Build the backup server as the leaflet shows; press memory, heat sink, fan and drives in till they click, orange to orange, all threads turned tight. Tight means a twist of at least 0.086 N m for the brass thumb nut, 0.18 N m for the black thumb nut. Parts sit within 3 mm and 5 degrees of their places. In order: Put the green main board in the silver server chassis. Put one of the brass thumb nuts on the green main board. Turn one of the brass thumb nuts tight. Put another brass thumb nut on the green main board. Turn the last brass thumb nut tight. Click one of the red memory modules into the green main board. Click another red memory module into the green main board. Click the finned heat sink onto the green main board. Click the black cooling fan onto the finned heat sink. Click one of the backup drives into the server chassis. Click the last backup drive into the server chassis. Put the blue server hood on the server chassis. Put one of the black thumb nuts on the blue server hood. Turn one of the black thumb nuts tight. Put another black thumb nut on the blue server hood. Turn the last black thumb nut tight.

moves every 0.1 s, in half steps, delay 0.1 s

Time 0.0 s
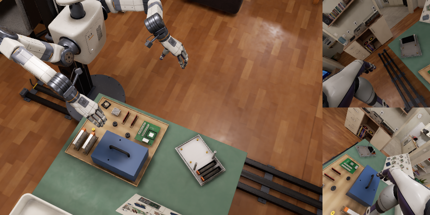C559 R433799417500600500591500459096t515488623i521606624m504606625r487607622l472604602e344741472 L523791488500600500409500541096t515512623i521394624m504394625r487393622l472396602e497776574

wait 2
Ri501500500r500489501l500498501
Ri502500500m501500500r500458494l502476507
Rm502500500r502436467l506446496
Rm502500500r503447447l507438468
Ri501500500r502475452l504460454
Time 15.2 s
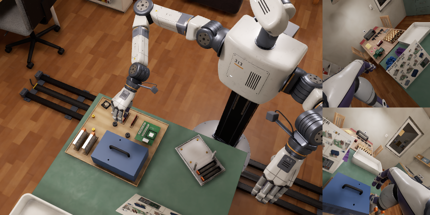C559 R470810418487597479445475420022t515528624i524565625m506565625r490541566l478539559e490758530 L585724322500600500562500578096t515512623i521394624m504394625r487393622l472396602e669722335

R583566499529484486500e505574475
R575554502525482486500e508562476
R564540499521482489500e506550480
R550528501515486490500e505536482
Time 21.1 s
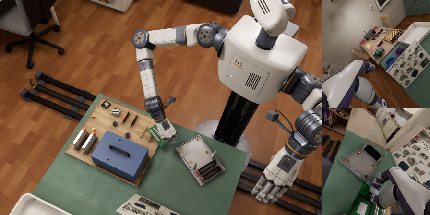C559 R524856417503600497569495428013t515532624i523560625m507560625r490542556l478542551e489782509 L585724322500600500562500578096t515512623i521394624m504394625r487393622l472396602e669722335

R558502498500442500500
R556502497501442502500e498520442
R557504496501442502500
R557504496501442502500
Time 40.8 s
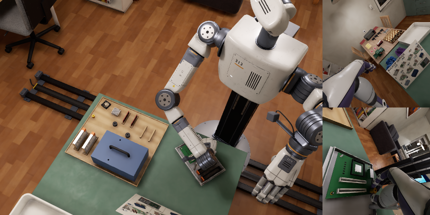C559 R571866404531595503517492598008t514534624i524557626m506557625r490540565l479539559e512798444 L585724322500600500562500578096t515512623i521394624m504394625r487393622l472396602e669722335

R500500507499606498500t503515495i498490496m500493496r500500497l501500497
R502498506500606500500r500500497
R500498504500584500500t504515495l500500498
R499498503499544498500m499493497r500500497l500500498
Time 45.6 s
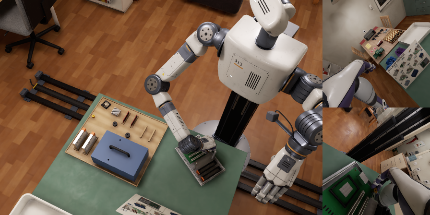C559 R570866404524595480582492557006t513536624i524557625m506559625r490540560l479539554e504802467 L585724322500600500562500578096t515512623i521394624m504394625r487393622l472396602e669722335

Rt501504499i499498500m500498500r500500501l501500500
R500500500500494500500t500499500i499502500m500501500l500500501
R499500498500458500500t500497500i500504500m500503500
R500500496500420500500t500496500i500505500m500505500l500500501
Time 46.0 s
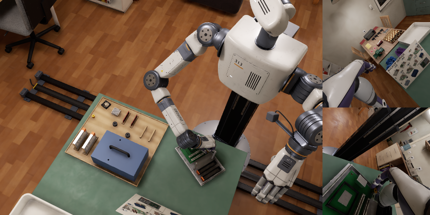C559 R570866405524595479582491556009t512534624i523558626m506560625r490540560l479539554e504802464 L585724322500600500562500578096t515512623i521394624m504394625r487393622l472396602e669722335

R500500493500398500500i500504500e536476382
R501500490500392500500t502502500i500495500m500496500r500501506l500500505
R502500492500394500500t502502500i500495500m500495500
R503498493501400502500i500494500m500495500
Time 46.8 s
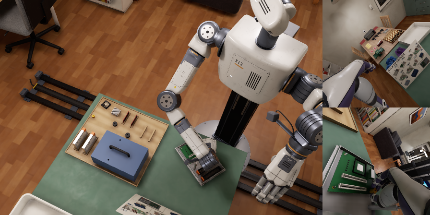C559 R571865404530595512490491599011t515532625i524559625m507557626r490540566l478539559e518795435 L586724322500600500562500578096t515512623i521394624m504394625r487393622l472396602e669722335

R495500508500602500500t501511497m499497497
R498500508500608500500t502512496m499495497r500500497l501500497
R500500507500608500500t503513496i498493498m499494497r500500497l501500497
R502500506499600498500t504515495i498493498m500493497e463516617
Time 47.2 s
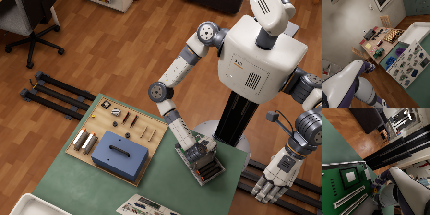C559 R570866404529595488559492580007t513535624i524556625m506557625r490540563l479539557e506801458 L585724322500600500562500578096t515512623i521394624m504394625r487393622l472396602e669722335

R500498504499564498500t504516495i498491497r500500497l500500498
R499498503499526498500t503512496i498493497m500494497
Rt501504499i499498499m500498499r500500501l500500501
R500500500500494500500t500499500i500502500m499501500
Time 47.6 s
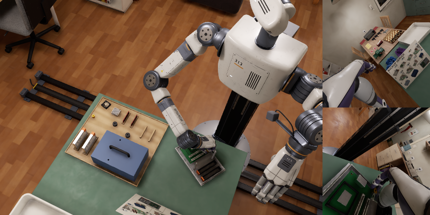C559 R570866404523595478585491553007t513535624i524556625m506557625r491540560l479539554e503802468 L585724322500600500562500578096t515512623i521394624m504394625r487393622l472396602e669722335

R499500498500458500500t500497500i500503500m499503500
R498500497500420500500t500495500i500505500m500505500
R498500494500400500500i500504500
R502500492500394500500m500502500
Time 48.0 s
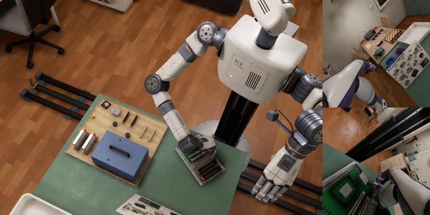C559 R570866405530595488560491580015t513531624i524560625m505561625r491540562l479539556e508800453 L585724322500600500562500578096t515512623i521394624m504394625r487393622l472396602e669722335

R503500491501392502500t501500500i500503500m500501500r500500502l500500501
R503500493501400502500t502500500l500500502e557470401
R502498496501436502500
R499500498499474503500r500500502l500500502
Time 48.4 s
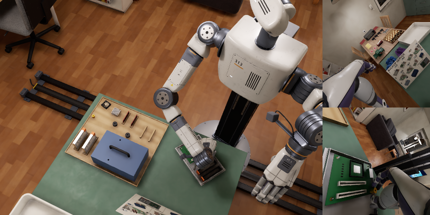C559 R571865404531595510494491599018t514530624i524564625m506563625r491540564l479539557e518795435 L585724322500600500562500578096t515512623i521394624m504394625r487393622l472396602e669722335

Rl500500502
R498500501500498500500r499500502
hold
hold
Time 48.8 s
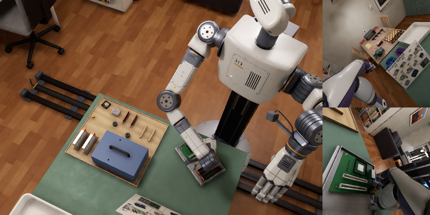C559 R570866404530595511489492599019t515530624i524564625m506563625r490540565l479539559e518795434 L585724322500600500562500578096t515512623i521394624m504394625r487393622l472396602e669722335

R502500499t500504500i499494500m501495500
hold
Rt500504500i500494500m500495500
R500498500500508500500t500504500i500494500m500495500
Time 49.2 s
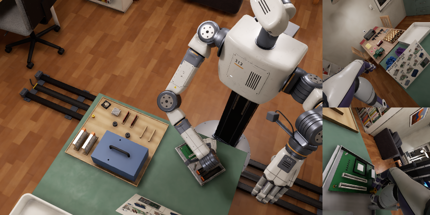C559 R571865404530595512488491599012t515533624i523560626m507559625r490540566l479539560e518795434 L585724322500600500562500578096t515512623i521394624m504394625r487393622l472396602e669722335

R498500501500542500500t501503499i500497499m500498499
R498500504500580500500t501509497i499495498m500496498r500501498l500500498
R497500507500602500500t502515494i498492496m499494496r500500497l501500497
R500500507499606498500t502513496i498493497e443522611
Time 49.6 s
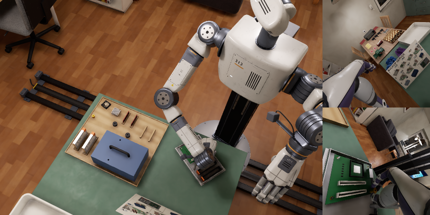C559 R571865404531595500526491596008t515535624i524558626m506558625r490540565l478539559e511799446 L585724322500600500562500578096t515512623i521394624m504394625r487393622l472396602e669722335

R501500509499606498500t502513496i498493497r500500497l501501497
R502498506499600498500t503514495i498493497m500494497r500500497
R500498504499566498500t503515495i498492497m500493497l500500498
R501498502t502511497i499494498m500495498l500500499
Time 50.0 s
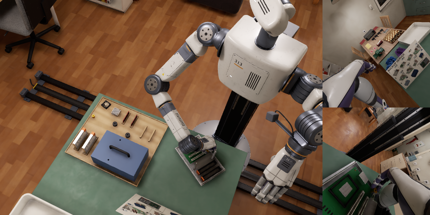C559 R570866404524595479582491557007t514536623i523557625m506557625r490540561l479540555e503802467 L585724322500600500562500578096t515512623i521394624m504394625r487393622l472396602e669722335

Rt501504499i500498499m500498499r500500501
R500498500500492500500t500499500i500501500m500501500l500500501
R499498498500458500500t500497500i500503500m500503500
R500500496500420500500t500497500i500503500m500503500
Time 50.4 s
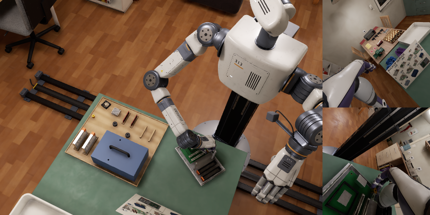C559 R570865404524595479582492556009t514534624i524558625m506559625r490540562l479540555e504801464 L585724322500600500562500578096t515512623i521394624m504394625r487393622l472396602e669722335

R500500493501400502500
R502500492501394502500t501505500i500496500r500500504l501499504
R502500492501394502500t501505500i500496500e555470386
R501500494501400502500
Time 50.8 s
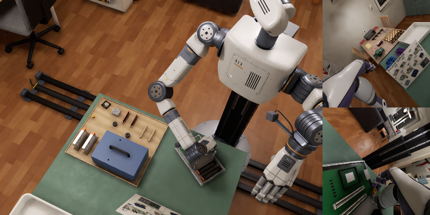C559 R571865404532595499527492596012t514534624i524560625m506561625r490540564l479539558e513797442 L585724322500600500562500578096t515512623i521394624m504394625r487393622l472396602e669722335

R501500497501434502500i499499499m500499499l500500501
R502500499501480502500t501508497i499496498m500496498r500501498l500501499
R499500503500536500500t501515494i498493497m500493497r500500497l500500497
R497502507500580500500t501515494i498491497m500493497
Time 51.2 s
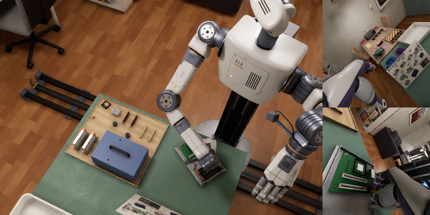C559 R571865404530595510493492599009t515536624i524559625m506560624r490540565l479539559e516796437 L585724322500600500562500578096t515512623i521394624m504394625r487393622l472396602e669722335

R498500508500602500500m500494498r500500497l501500497
R501500509500606500500r500500497e445522610
R502500511499608498500l501501498
R503500508499600498500m500496498r500500497l500500498
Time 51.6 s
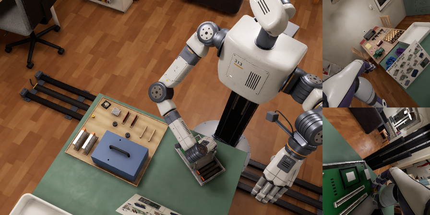C559 R570866404530595491551492586007t514536623i523558625m506558624r490540562l479539556e508800452 L585724322500600500562500578096t515512623i521394624m504394625r487393622l472396602e669722335

R502498506499566498500
Rt502511497i499495499m500497499l500500499
Rt501504499i500499499m500498499r500500501
R500500500500494500500t501499500i500501500m500501500l500500501
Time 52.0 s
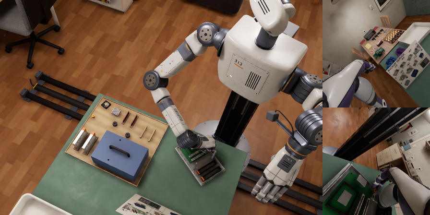C559 R570865404523595478585492552007t513536623i523557625m506558624r490540559l479540554e503802468 L585724322500600500562500578096t515512623i521394624m504394625r487393622l472396602e669722335

R501500497500458500500t501497500i500503500m500503500
R500500496500420500500
R500500493500398500500
R502500492501394502500t501499500i500497500m500497501r500500506l500499505e547472381
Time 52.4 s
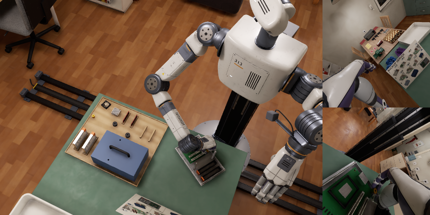C559 R570865404530595487560492579014t514532624i524560625m506561624r490540560l478540555e508800453 L585724322500600500562500578096t515512623i521394624m504394625r487393622l472396602e669722335

R502500492501392502500m500497501
R500500493501400502500t501499501m500497501
R502500496501434502500i500501500m500495500
R501500497501480502500t500499500m500495500
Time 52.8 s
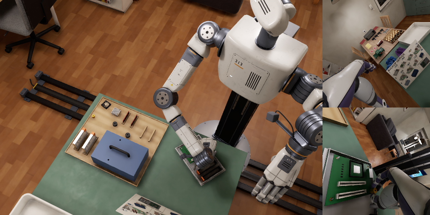C559 R571865404531595510494492599013t515531624i524559625m506558625r490540566l478539559e518795435 L585724322500600500562500578096t515512623i521394624m504394625r487393622l472396602e669722335

R498500501500536500500t500499500m500495500
R496500505500580500500m500494500e450518570
R495500508500602500500t501507499i499496499m500497498r500500499
R497500507500608500500t501514496i499493498m500494496r500500497l501501498
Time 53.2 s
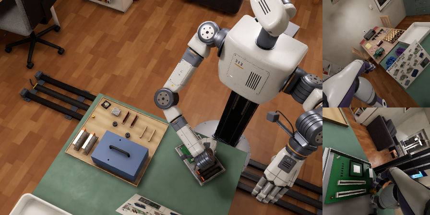C559 R571865404532595500525491596012t515530624i524561625m506555627r490540566l478539560e511798446 L585724322500600500562500578096t515512623i521394624m504394625r487393622l472396602e669722335

R499502506500608500500t502518494i499491497m499492494l501501497
R500500507500600500500t502516495m499491495r500500497e463514617
R499498506499566498500m499490495r500500497l501500497
Rt502511497i499495499m500493497r500500498
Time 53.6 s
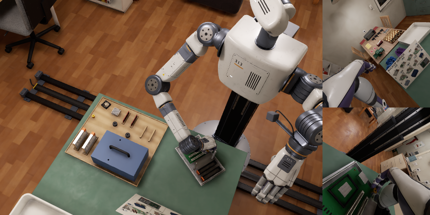C559 R571866404524595480582491557007t515535624i524557625m506555626r490540563l479540557e503802467 L585724322500600500562500578096t515512623i521394624m504394625r487393622l472396602e669722335

R498500501499506498500t501504499i499499500m500497499r500500501l500500501
R498500501500496500500t500499500i500502500m500501500
R499500498500460500500t500497500i500504500m500503500
R498500497500420500500t500497500i500504500m500503499
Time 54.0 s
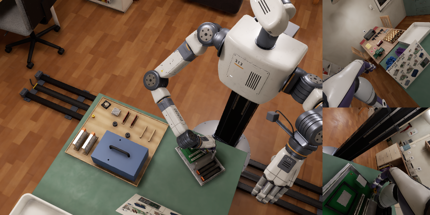C559 R570865405524595479583491556009t514533624i524559625m506557626r491540563l479539557e504801464 L585724322500600500562500578096t515512623i521394624m504394625r487393622l472396602e669722335

R498500494501398502500i500503500
R501500490501394502500
R503500491501392502500
R503500493501400502500m500504500r500500501l500500501e556470402
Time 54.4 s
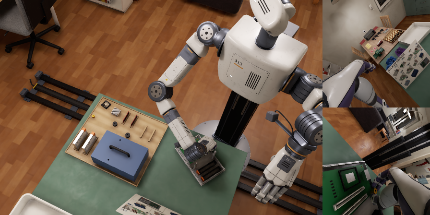C559 R571866404532595499527492596015t514531624i524562625m506560625r491540563l479540557e514797442 L585724322500600500562500578096t515512623i521394624m504394625r487393622l472396602e669722335

R502498496501436502500i500501500
R499500498501474502500r500500502l500500501
Rl500500501
hold
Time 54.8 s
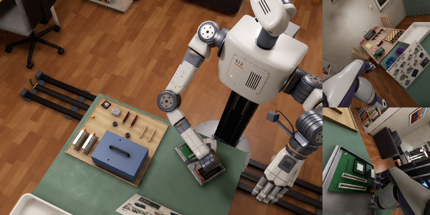C559 R571865404530595512489491599017t514531624i524563625m506563625r491540565l479539558e518795434 L586724322500600500562500578096t515512623i521394624m504394625r487393622l472396602e669722335

Rt501499501i500501501
Rt501504501i500497501m500495500l500500501
R502498499500498500500
Rt500506500i500494500m500494500
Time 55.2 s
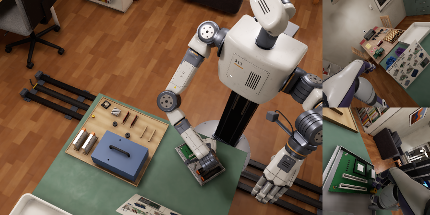C559 R571866404530595512489491599015t515532625i524562626m506561626r491540566l479539559e518795434 L585724322500600500562500578096t515512623i521394624m504394625r487393622l472396602e669722335

R500500500t500506500i500493500m500494500
R499502503499524498500t500501499i500493499m500499499
R499502506499564498500t500506498i499497499m500497499
R497502507500594500500t501513495i498495497m500495497r500501498l501500498
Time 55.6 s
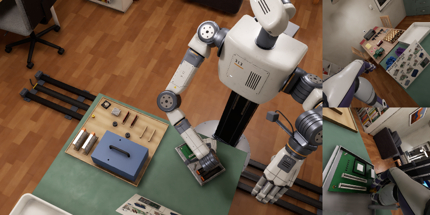C559 R571865404531595508500491600009t515534625i525557626m506558626r491540566l478539560e515796439 L585724322500600500562500578096t515512623i521394624m504394625r487393622l472396602e669722335

R497500507500604500500t502520493i497493496m499492496r500500497
R500500507500606500500t503519493i498492497l501500497e448520615
R501500509499606498500r499500497
R502498506499584498500t504518494r499500497l500500498
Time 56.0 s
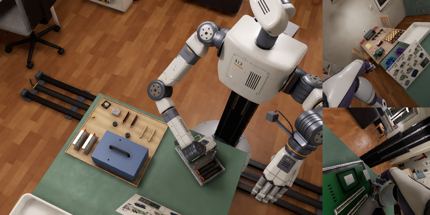C559 R570866404528595486567492574006t514536624i524557625m506557625r491540563l479539557e505801461 L585724322500600500562500578096t515512623i521394624m504394625r487393622l472396602e669722335

R500498504499544498500i498492497l500500498
Rt502509497i499496498m500496498r500500499l500500499
Rt500500499i500501500m500499500r501500502l500500501
R500498500500476500500t500498500i500503500m500502500
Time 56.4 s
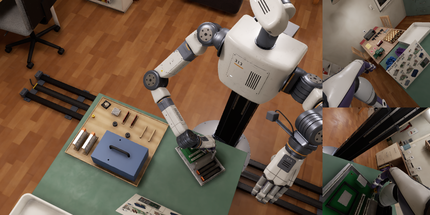C559 R570866404523595478585492552006t514536624i524557625m506557625r490540561l479540555e503802468 L585724322500600500562500578096t515512623i521394624m504394625r487393622l472396602e669722335

R499498498500438500500t500496500i500504500m500504500
R498500494500406500500t500496500i500505500m500505499
R500500493501394502500
R502500492501392502500t501501500i500496500m501495500r499500503l500499503e552472381
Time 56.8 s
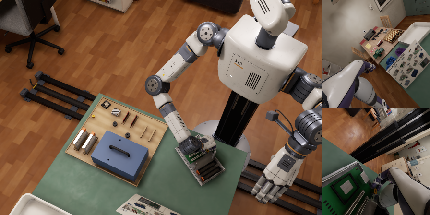C559 R570866404531595490552492585016t513531624i524562625m506562625r491540563l479540557e509799450 L585724322500600500562500578096t515512623i521394624m504394625r487393622l472396602e669722335

R502500492501394502500t502501500i500495500m501496500
R501500494501416502500i500495500
R501500497501454502500i500495500
R498500501501508502500t500504499i499498499m500498499
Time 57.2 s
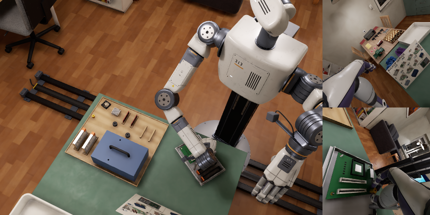C559 R571865404530595511491492599012t515532624i524559626m506559625r490540565l478539560e518795435 L585724322500600500562500578096t515512623i521394624m504394625r487393622l472396602e669722335

R498500504500560500500t501511497i499495498m499495498r500501498l501501498
R497500507500594500500t501516495i498493497m499493497r500500497e444520584
R497500507500606500500t502515495i498492497m499493497l501501497
R500500507499606498500r500500497
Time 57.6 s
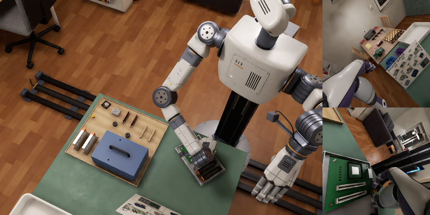C559 R570866404531595497534491594007t514535623i524557625m506557624r490540563l479540558e509799449 L585724322500600500562500578096t515512623i521394624m504394625r487393622l472396602e669722335

R501500509499608498500t504514495i498492497m500493497r500500497l500500498
R502498506499586498500l500500498
R500498504499544498500r500500497l500500498
Rt502507498i499496499m500496499r500500499l500500499
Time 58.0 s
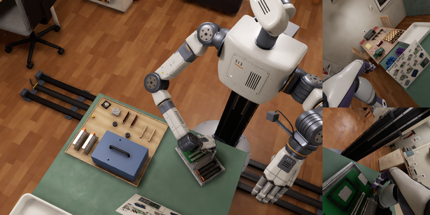C559 R570866404524595478584492554007t514535623i523557625m506557624r490540561l479540555e503802468 L585724322500600500562500578096t515512623i521394624m504394625r487393622l472396602e669722335

Rt499500500i500501500m499500500r500500501l500500501
R500500500500478500500t500498500i500502500m500502500
R499500498500438500500t500497500i500503500m500503499
R498500494500406500500e527478387
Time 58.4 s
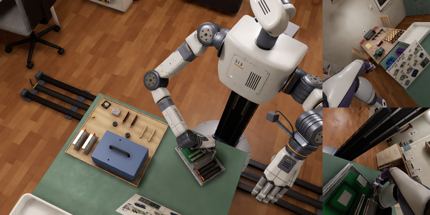C559 R570866405526595480579492561011t513533624i523559625m505558625r490540561l478540556e505802462 L585724322500600500562500578096t515512623i521394624m504394625r487393622l472396602e669722335

R499500491501394502500
R502500492501394502500t501499501i500496500m501502501r500500505l501499504
R505498492501392502500
R501498494501416502500i500495500
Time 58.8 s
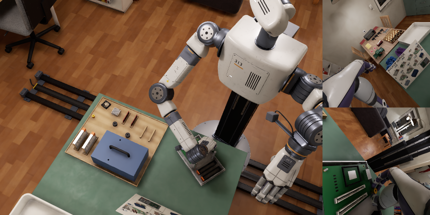C559 R571866404532595502517492598014t514531624i524559625m506561625r490540564l479539558e515797439 L585724321500600500562500578096t515512623i521394624m504394625r487393622l472396602e669722335

R501500497501456502500t501503499i500499499m500499500l500500501
R500502500501508502500t501510497i499495498m500496498r500501498l500501498
R499500503498560501500t502516495i498493497m499493497r500500497l500500497e464510547
R497500507500594500500t501510497i499494498m500496498l501500497
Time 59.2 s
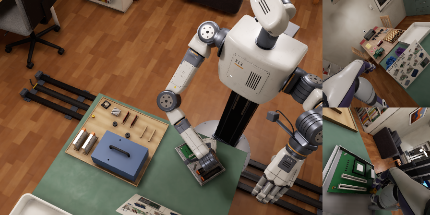C559 R571866404531595509499491600010t514534623i524558625m506559624r490540565l479539559e515796439 L585724322500600500562500578096t515512623i521394624m504394625r487393622l472396602e669722335

R498500508499606498500t502507498m500499500r500500497l501500497
R501500509499606498500t503508498i499494498m500499500r500500497
R501500509500606500500t503510497m500497499l500500498
R502498506499584498500t504512496i498494497m500496498r500500497l500500498e469512599
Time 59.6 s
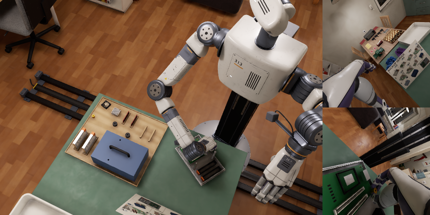C559 R570866404528595486566492575008t513535623i524557625m506559624r490540561l479539555e505801461 L585724322500600500562500578096t515512623i521394624m504394625r487393622l472396602e669722335

R500498504499544498500t504514495i498493497m500495498l500500498
Rt502507498i499497499m500498499r500500499l500500499
R501500502500502500500t500499500i501500500m499500500r500500502l500500501
R500500500500478500500t500497500i501502500m500502500r500500502
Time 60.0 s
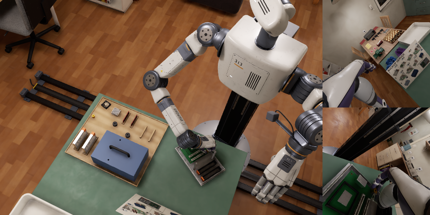C559 R570866404523595478585492553008t513535623i523557625m506559624r491540559l479539553e503802468 L585724322500600500562500578096t515512623i521394624m504394625r487393622l472396602e669722335

R499500498500438500500t500497500i500502500m500503500
R498500494500408500500i500502500
R501500490500396500500m500501500
R503500491500392500500
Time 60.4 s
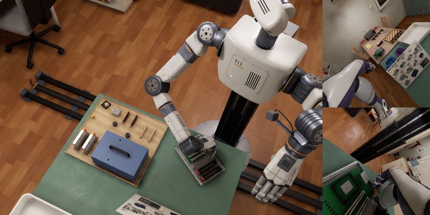C559 R570866405531595490553492584014t513532623i524559625m506562624r491540561l479539555e509799450 L585724322500600500562500578096t515512623i521394624m504394625r487393622l472396602e669722335

R503498493501392502500i500503500r500500501l500500501e560470390
R501498494501416502500t501500500r500500502l500500502
R501498497501456502500t501500501m500501501
R500500500501486502500t501499501r500500502
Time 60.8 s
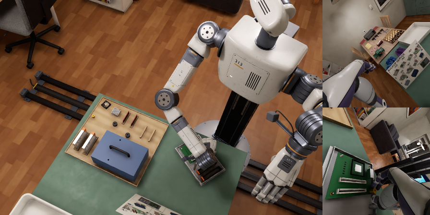C559 R571865404531595511491492599015t514532623i524562625m506562624r491540562l478539556e518795435 L586724322500600500562500578096t515512623i521394624m504394625r487393622l472396602e669722335

Ri500501501m500501501r500500502l500500502
Rm500501500
Rt501505500i500496500m500495500r499500503l500500503
R500502500i500494500
